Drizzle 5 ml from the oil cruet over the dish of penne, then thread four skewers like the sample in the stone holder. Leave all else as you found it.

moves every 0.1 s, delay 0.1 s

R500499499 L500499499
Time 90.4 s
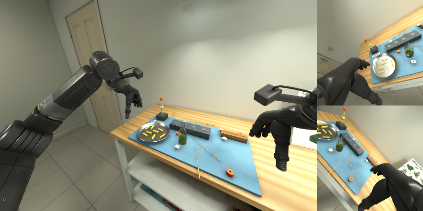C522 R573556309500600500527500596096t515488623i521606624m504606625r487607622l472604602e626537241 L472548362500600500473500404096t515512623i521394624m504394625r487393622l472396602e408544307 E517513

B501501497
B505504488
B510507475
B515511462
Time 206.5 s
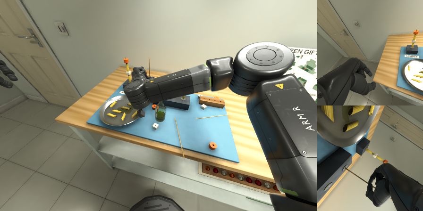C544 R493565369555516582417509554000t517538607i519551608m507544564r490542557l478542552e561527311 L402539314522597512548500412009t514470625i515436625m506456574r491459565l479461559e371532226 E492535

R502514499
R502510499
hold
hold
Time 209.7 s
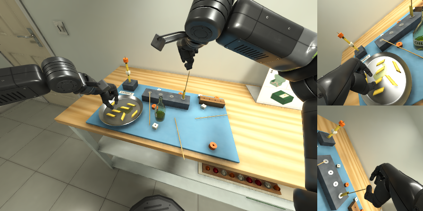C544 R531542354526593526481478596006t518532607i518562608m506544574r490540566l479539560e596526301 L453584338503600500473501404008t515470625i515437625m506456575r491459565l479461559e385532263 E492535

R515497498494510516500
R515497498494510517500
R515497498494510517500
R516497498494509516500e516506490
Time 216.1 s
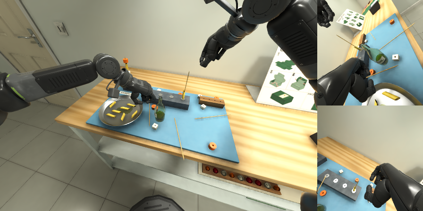C544 R544541352474597505521501598006t518532607i518562608m506544574r490540566l479539560e612535294 L489584341499599514402501481004t517467606i518439607m506456575r490460566l478461560e404540284 E492535

L510499499501509501500
L508499499501507501500
L505499499501505501500
L502499499501503500500
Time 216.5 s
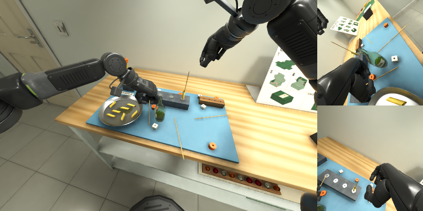C544 R544541352474596505521501598006t518532607i518562608m506544574r490540566l479539560e612535293 L493584341499599515400500493004t517467606i518439607m506456575r490460566l478461560e408541287 E492535

hold
hold
hold
hold
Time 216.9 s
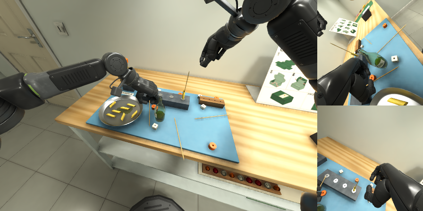C544 R544541352474596505521501598006t518532607i518562608m506544574r490540566l479539560e612535294 L493584341499599515400500495004t517467606i518439607m506456575r490460566l478461560e409542288 E492535

hold
hold
hold
L499506500
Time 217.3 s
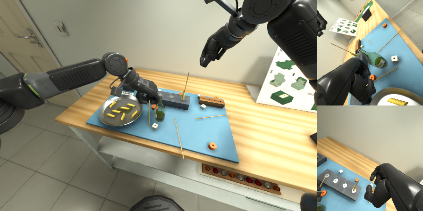C544 R544541352474596505521501598006t518532607i518562608m506544574r490540566l479539560e612535293 L493584341499599515400500495004t517467606i518439607m506456575r490460566l478461560e409542288 E492535

L499514502e500506501
L499518502e501507502
L499516502
L499512501
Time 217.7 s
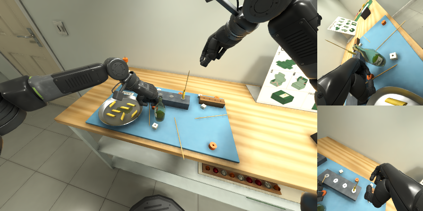C544 R544541351474597505521501598006t518532607i518562608m506544574r490540566l479539560e612535293 L493590342499599515400500495004t517467606i518439607m506456575r490460566l478461560e409543288 E492535

L499510500
L499505500
hold
hold
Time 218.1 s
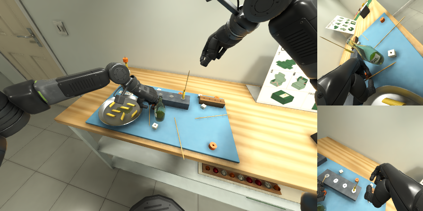C544 R544541351474596505521501598006t518532607i518562608m506544574r490540566l479539560e612535293 L493593343499599515400500495004t517467606i518439607m506456575r490460566l478461560e409546288 E492535

hold
Lt500495501i500504501
hold
Lt500496500i500505500
